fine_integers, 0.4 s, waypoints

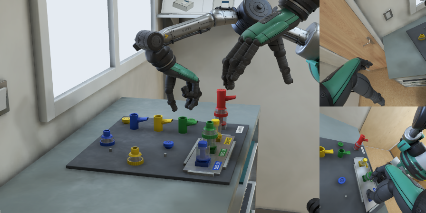R 518 -157 165, 0 1 -100, -91 -41 0, 30, tips 15 25 123, 23 71 125, 6 71 125, -10 40 65, -21 39 58. L 421 267 335, -1 0 -100, -100 -3 1, 96, tips 15 12 123, 21 -106 124, 4 -106 125, -13 -107 122, -28 -104 102. Base. Camera 678 1174 553, -7 -96 -28, -100 8 -2
51752,-15709,16537,-26361,17011,81,3043,1503,2540,12339,2320,7050,12475,616,7117,12481,-1013,3998,6500,-2117,3931,5846,42141,26669,33489,22497,-21816,-118,9600,1505,1199,12309,2107,-10567,12423,399,-10621,12529,-1252,-10688,12155,-2813,-10441,10219,0,0,0

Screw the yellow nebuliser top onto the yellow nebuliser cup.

56055,-15067,16511,-30651,6983,-130,3388,1503,2140,12439,2349,7086,12501,615,7134,12485,-1015,3996,6526,-2094,3876,5869,42162,26558,33609,22498,-21827,-104,9600,1506,1199,12309,2107,-10567,12423,399,-10621,12529,-1252,-10688,12155,-2813,-10441,10219,6,3,-1
